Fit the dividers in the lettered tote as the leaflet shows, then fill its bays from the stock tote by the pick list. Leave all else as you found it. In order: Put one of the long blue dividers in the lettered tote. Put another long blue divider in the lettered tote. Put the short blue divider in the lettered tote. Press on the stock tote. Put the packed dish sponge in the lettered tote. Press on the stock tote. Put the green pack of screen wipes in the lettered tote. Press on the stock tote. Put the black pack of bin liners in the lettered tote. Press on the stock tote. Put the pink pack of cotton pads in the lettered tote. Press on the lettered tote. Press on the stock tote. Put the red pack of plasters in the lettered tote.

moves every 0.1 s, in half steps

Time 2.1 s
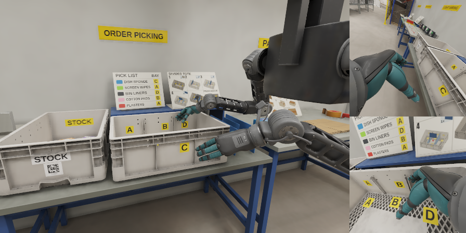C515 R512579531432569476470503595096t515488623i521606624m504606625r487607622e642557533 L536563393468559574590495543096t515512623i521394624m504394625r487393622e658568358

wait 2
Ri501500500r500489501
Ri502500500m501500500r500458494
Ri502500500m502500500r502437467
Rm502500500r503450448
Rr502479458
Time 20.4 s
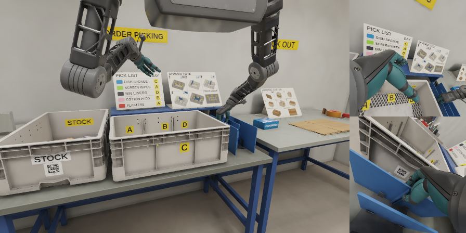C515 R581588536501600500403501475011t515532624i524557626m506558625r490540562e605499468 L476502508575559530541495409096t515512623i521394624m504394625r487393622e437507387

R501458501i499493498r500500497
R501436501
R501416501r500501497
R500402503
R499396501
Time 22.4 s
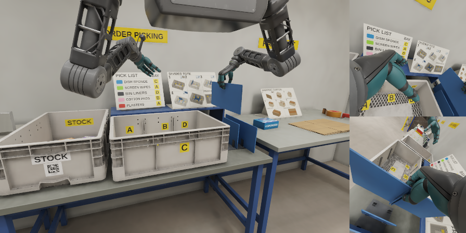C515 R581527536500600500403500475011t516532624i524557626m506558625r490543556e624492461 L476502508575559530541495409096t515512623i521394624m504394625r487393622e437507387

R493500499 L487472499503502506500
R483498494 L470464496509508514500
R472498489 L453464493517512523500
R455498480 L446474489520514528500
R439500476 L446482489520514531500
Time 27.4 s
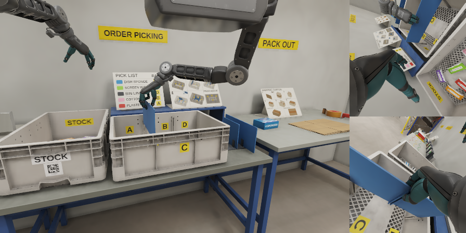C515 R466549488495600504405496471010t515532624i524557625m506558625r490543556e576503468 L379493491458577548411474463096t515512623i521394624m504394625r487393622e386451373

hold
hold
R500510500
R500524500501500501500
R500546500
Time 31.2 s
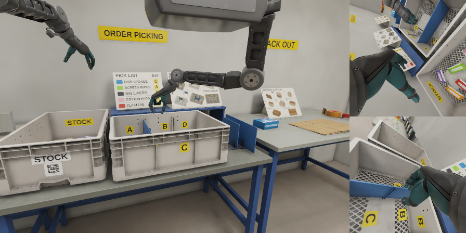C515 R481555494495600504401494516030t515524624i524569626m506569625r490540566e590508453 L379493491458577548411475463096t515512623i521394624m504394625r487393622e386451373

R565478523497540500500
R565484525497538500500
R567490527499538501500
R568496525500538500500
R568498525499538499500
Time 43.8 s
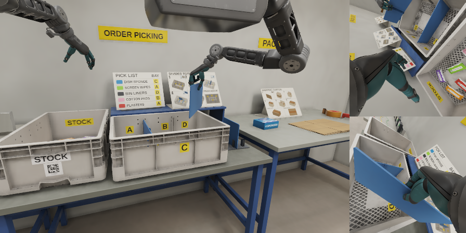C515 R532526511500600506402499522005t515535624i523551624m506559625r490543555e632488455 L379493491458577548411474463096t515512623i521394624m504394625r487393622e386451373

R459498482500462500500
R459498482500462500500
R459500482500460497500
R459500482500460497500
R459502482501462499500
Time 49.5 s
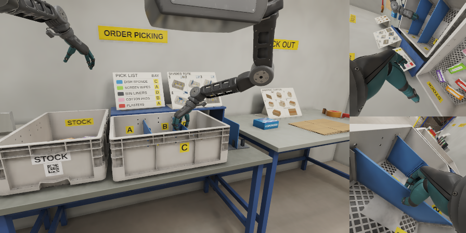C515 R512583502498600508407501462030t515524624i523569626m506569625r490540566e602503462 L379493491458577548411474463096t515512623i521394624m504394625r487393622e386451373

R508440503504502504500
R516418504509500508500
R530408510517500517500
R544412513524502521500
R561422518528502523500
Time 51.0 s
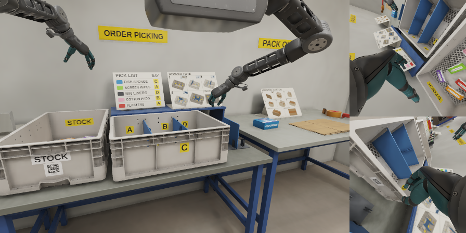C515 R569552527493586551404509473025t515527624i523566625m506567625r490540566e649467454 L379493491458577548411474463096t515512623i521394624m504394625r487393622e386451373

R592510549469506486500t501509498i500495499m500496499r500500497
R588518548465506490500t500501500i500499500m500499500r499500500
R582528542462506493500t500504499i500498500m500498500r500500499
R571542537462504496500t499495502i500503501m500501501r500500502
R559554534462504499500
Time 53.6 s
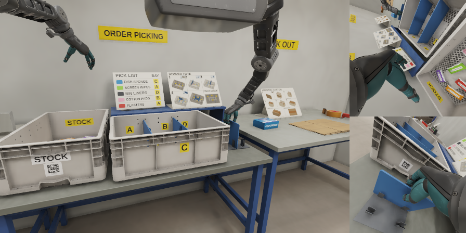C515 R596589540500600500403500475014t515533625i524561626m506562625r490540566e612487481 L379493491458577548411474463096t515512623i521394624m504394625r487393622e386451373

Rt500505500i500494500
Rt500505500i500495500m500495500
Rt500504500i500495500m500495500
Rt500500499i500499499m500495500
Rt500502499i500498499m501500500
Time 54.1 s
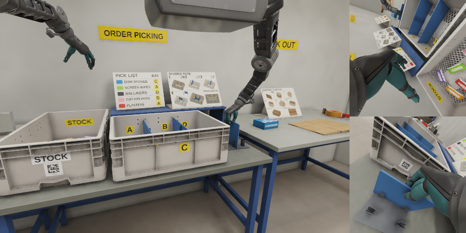C515 R597589540500600500403500475003t515538625i524555626m506556626r490540566e612487481 L379493491458577548411474463096t515512623i521394624m504394625r487393622e386451373

Rt501509498i499496499m500499499
Rt501514496i499494499m500497498r500500497
Rt502516495i498492498m499494497
Ri498492497r500500497
R500492500i498491497r500500497
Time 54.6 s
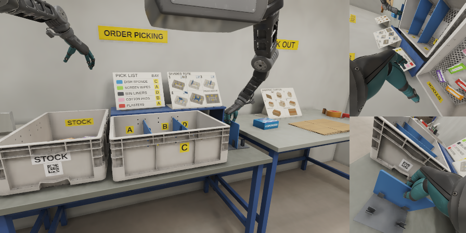C515 R597589540500600500403500475000t515540625i524555626m506555625r490540563e612487481 L379493491458577548411474463096t515512623i521394624m504394625r487393622e386451373

R501480501
R501458501i498492497r500500497
R501436501
R500416500r500501497
R500402500e573458472
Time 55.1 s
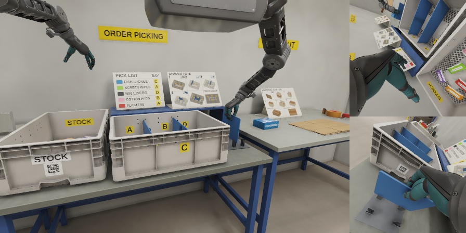C515 R597579540501600500403501475000t515540625i524554626m506555625r490541559e625484474 L379493491458577548411474463096t515512623i521394624m504394625r487393622e386451373

R499396499e568450477
R500396500m500494497r500501498
R499396501
R499396501
R501398499
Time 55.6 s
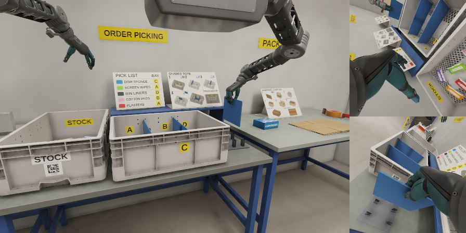C515 R597549540501600500403501475000t515540625i524554626m506555625r490542556e639471469 L379493491458577548411474463096t515512623i521394624m504394625r487393622e386451373

R500400500
R500410500
R500426500
R499450499
R500468500500500500500
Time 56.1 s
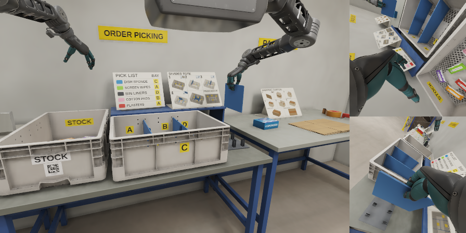C515 R597528540500600500403500475000t515540625i524554626m506555625r490542556e646460468 L379493491458577548411474463096t515512623i521394624m504394625r487393622e386451373

hold
R500496500
hold
hold
R497498500
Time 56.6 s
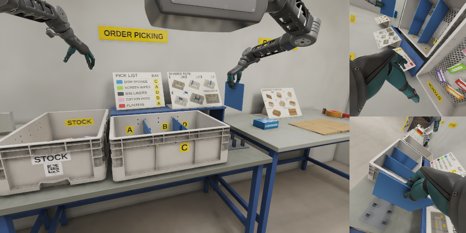C515 R597527540500600500403500475000t515540625i524554626m506555625r490542556e647460468 L379493491458577548411474463096t515512623i521394624m504394625r487393622e386451373

R494498500500502500500
R486500494500506500500e506490497
R476500490500510500500
R460500483501516499500
R443500477501524499500
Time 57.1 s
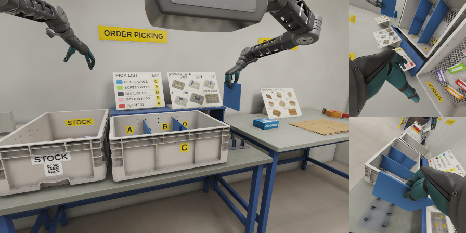C515 R593527539501600500402500480000t515540625i524554626m506555625r490542556e648458467 L379493491458577548411474463096t515512623i521394624m504394625r487393622e386451373

R429500472501530499500
R419498468503532500500
R411498465503534500500
R409500463503538500500
R408500462501538499500
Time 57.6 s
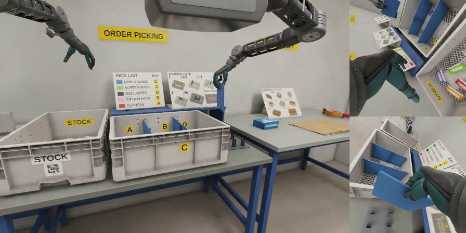C515 R570527530503600501401503512000t515540625i524554626m506555625r490542556e650455464 L379493491458577548411474463096t515512623i521394624m504394625r487393622e386451373

R408500462501538499500
R407498463503538500500
R407498463503538500500
R407498463503538500500
R408500465503540500500
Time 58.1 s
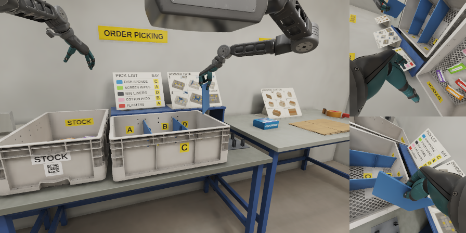C515 R546527520504600501410503544000t515540625i524554626m506555625r490542556e644469464 L379493491458577548411474463096t515512623i521394624m504394625r487393622e386451373

R408500465503540500500
R408498465504538499500
R407498466504538499500
R408500465504538499500
R408500465506538500500
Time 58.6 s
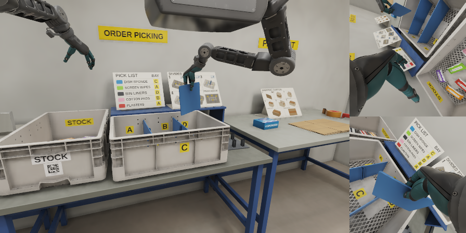C515 R522527510506600502431503572000t515540625i524554626m506555625r490542556e621493462 L379493491458577548411474463096t515512623i521394624m504394625r487393622e386451373

R408498465506538500500
R408500465504538499500
R409504463504536499500
R414512465504534499500
R422522468503532500500
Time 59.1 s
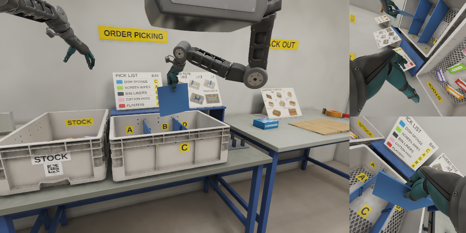C515 R500527502507600503456500590000t515540625i524554626m506555625r490542556e590507457 L379493491458577548411474463096t515512623i521394624m504394625r487393622e386450373

R435530475503526500500e425512485
R453536482503518500500
R473536490501510499500
R484530493500504500500
R493520496
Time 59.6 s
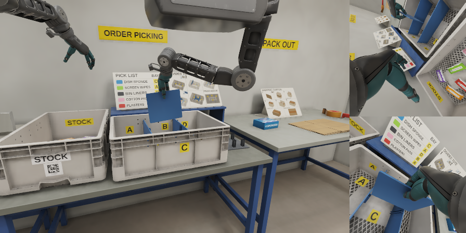C515 R487536496508600503473499596000t515540625i524554626m506555625r490542556e577509454 L379493491458577548411474463096t515512623i521394624m504394625r487393622e386451373

R497510500
R501504501500500500500
Rt503515495m499493497r500501500
hold
hold
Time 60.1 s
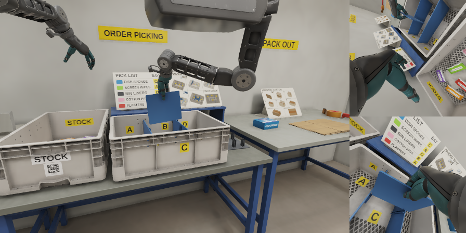C515 R486538496508600504473499596000t515540625i524554626m506555625r490543556e578509453 L379493491458577548411474463096t515512623i521394624m504394625r487393622e386451373

R499510496503500500500
R497520492504498501500
R500528492503498500500
R501530499
R497528500
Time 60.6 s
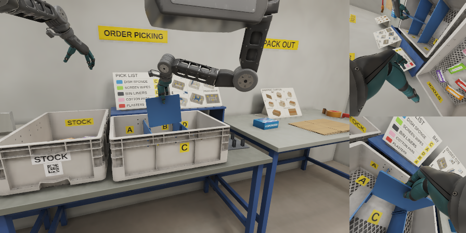C515 R486543495508600506473497596000t515540625i524554626m506555625r490543556e579509452 L379493491458577548411474463096t515512623i521394624m504394625r487393622e386451373

R496520499
R496510499
hold
hold
hold
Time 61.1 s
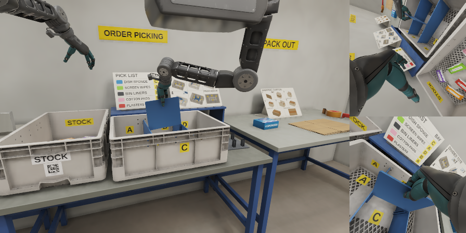C515 R486546495508600505472497596000t515540625i524554626m506555625r490543556e579509451 L379493491458577548411474463096t515512623i521394624m504394625r487393622e386451373

R499500501
R499504501501498501500
R500510503500498503500
R504514501499498504500
R506516503499500504500
R508516503497500506500
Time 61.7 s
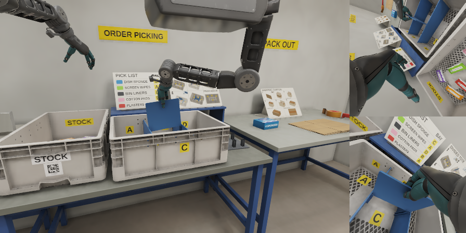C515 R486549496505600505472496596000t515540625i524554626m506555625r490543556e581509451 L379493491458577548411474463096t515512623i521394624m504394625r487393622e386451373

R506512503499500504500
R503504500
hold
hold
R504514501499500504500
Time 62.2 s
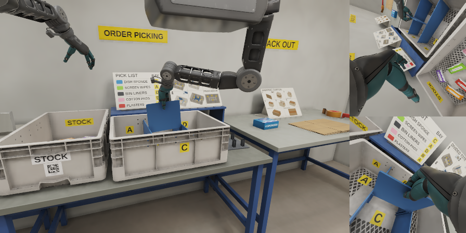C515 R487550496504600505472497596000t515540625i524554626m506555625r490543556e582509450 L379493491458577548411474463096t515512623i521394624m504394625r487393622e386451373

R510532504499500507500
R516560504499500510500e528500497
R511578503499500510500e524500496
R507592501499500507500e508500494
R501592501
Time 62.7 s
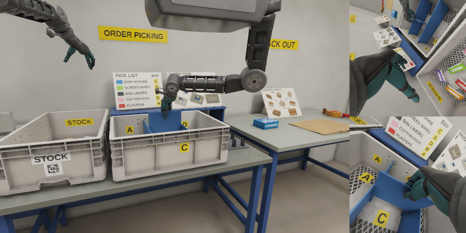C515 R489567496497600503472496596000t515540625i524554626m506555625r490543556e587509449 L379493491458577548411474463096t515512623i521394624m504394625r487393622e386451373

R499586501
R500576500
R499558501
R499538501t502511497i499494498m500495498
R499516501t501504499i500498499m500498499
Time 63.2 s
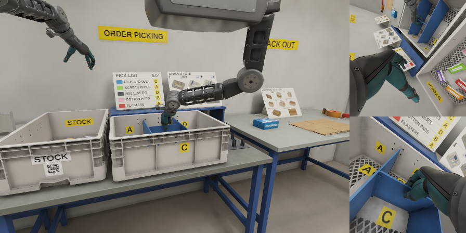C515 R489585496496600503472496596000t515539625i524554626m506555625r490543556e582510448 L379493491458577548411474463096t515512623i521394624m504394625r487393622e386451373

Rt500499500i500501500m500501500
R500500500t500497500i500504500m500504500
R500502500t500496500i499505500m500505500
Rt500485499i499515500m500515500r500498504
Rt500487499i500512500m500511500r500499505
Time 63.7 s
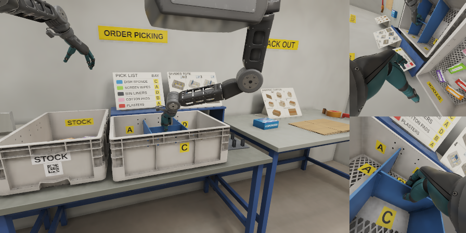C515 R489585496496600503472496596015t515532625i524561626m506563626r490543557e582510448 L379493491458577548411474463096t515512623i521394624m504394625r487393622e386451373

Rt500491499r500499505
Rt500498500r500499505
Rr500499505
Rr500499504
hold
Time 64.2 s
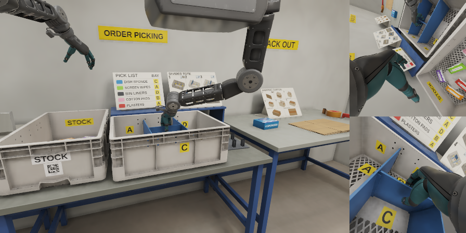C515 R489585496496600503472496596031t515524625i524569626m506570626r490541565e582510448 L379493491458577548411474463096t515512623i521394624m504394625r487393622e386451373

hold
R500484500
R500466500
R500438500e520498508
R500414500500498500500e524496513
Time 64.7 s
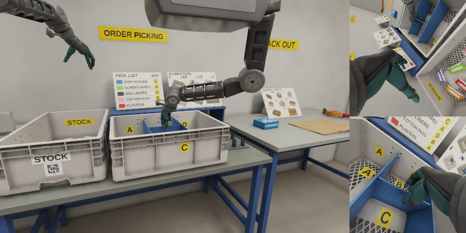C515 R489578496496600503472496596031t515524625i524569626m506570626r490540566e584510448 L379493491458577548411474463096t515512623i521394624m504394625r487393622e386451373

R499396501504490499500e527494516
R499390499507482496500e527492518
R500390497510476496500e526492525
R500390497511474494500e523490531
R500390500511474494500e517488534
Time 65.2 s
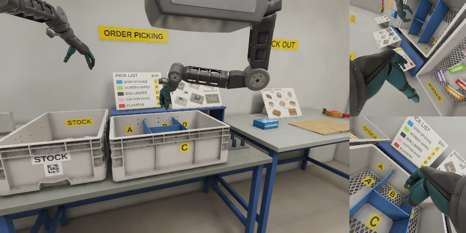C515 R489547496498599511455489588031t515524625i524569626m506570626r490540566e591508454 L379493491458577548411474463096t515512623i521394624m504394625r487393622e386451373

R499388499511474494500t500495500i500505500m500505500e511486537
R499388499511474494500t500483500i500517500m500517500e506486540
R500390497510474493500t500481500i500519500m500519500e499486541
R499390499511474491500i500513499e490484544
R500390500511474491500e486482548
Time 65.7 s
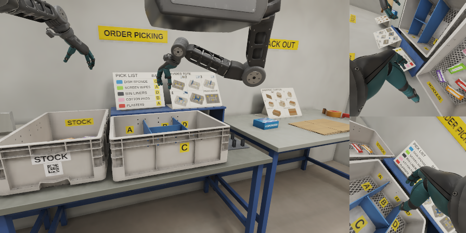C515 R489518496500598521434484574068t514505625i524588626m506589626r490540566e592504464 L379493491458577548411474463096t515512623i521394624m504394625r487393622e386451373

R508392506511474491500e489478551
R521396513511474491500e499474552
R544408524510474490500e524466549
R564426535510474490500
R581452547510476490500
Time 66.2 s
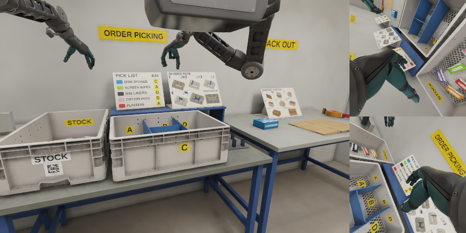C515 R499494503501595531417483554070t515504625i524589625m506590626r490540566e597496477 L379493491458577548411474463096t515512623i521394624m504394625r487393622e386451373

R591474551511476489500
R595490552510476487500
R596498554510474487500
R595502555510474487500
R596502554510476487500
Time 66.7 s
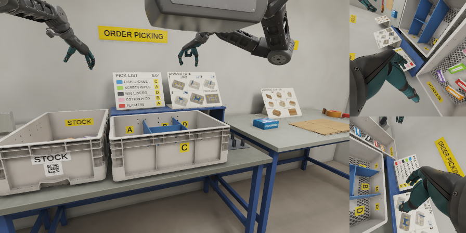C515 R522492516503592540407488534070t515504625i524589625m506590626r490540566e628479476 L379493491458577549411475463096t515512623i521394624m504394625r487393622e386451373

R596502554510476487500
R596500554508476486500
R596500556508478486500
R595502555508478486500
R596502554510476484500
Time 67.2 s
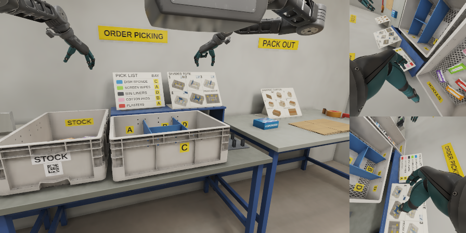C515 R550492532505587549401500511070t515504625i524589625m506590626r490540566e651448468 L379493491458577548411475463096t515512623i521394624m504394625r487393622e386451373

R596500554510476484500
R596500556510478484500
R596500556508478483500
R596502554508478483500
R595502552510478482500
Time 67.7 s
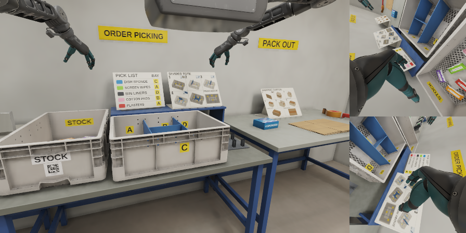C515 R575492546507581558401514491070t515504625i524589625m506590626r490540566e655422462 L379493491458577548411474463096t515512623i521394624m504394625r487393622e386451373

R592502552510478482500
R585500548508480483500
R564500535506486489500
R540500523504490493500
R518500510
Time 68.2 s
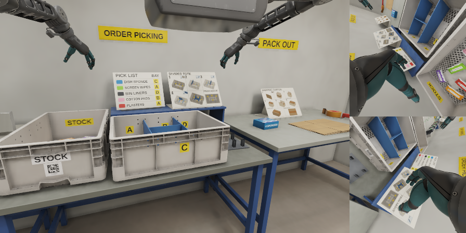C515 R592492556506576564406525479070t515504625i524589625m506590626r490540566e655420461 L379493491458577548411474463096t515512623i521394624m504394625r487393622e386451373

hold
hold
hold
B500504504
B500516514
R497502500 B499532527
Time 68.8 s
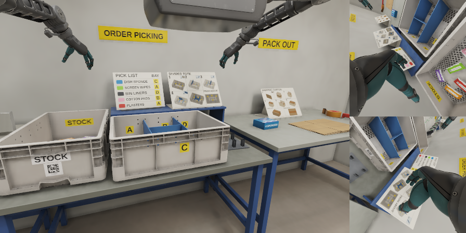C515 R591491557506576564406526478070t515504625i524589625m506590626r490540566e652419462 L378493490458577548411475462096t515512623i521394624m504394625r487393622e384451370

B500544537
B501547539
B502539533
B502523519
hold
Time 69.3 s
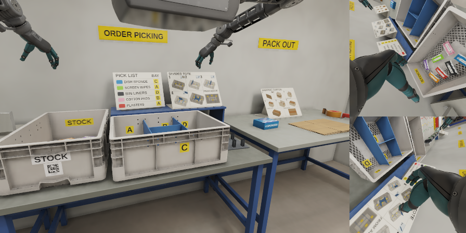C515 R550492557498577564409525467070t515504625i524589625m506590626r490540566e626420470 L347493464452577543416474452096t515512623i521394624m504394625r487393622e370451348

hold
hold
R499500501500500500500
hold
R500500500
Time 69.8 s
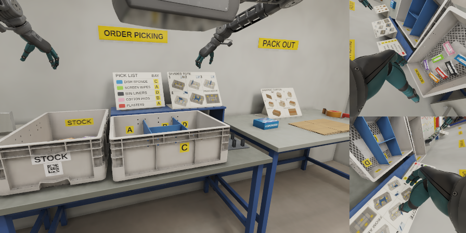C515 R551492557499576564409526467070t515504625i524589625m506590626r490540566e626420470 L349493464452577543416474452096t515512623i521394624m504394625r487393622e370451348

hold
hold
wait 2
R500504500 L500504500
R500514500e500514500 L500514500e500514500
R500526500e500526500 L500524500e500526500
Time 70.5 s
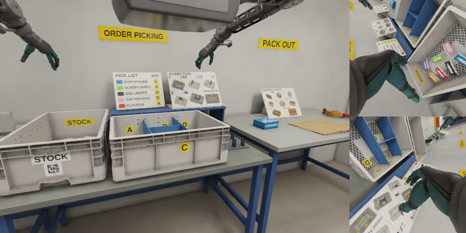C515 R551494557499576565409526467070t515504625i524589625m506590626r490540566e626421470 L348495464452577542416474452096t515512623i521394624m504394625r487393622e370452348

R500534500e500536500 L500534500e500538500
R500540500e500540500 L500540500e500540500
R500550500e500546500 L500552500e500544500
R500554500e500550503 L500554500e500546500
R500550500e500546500 L500548500e500546500
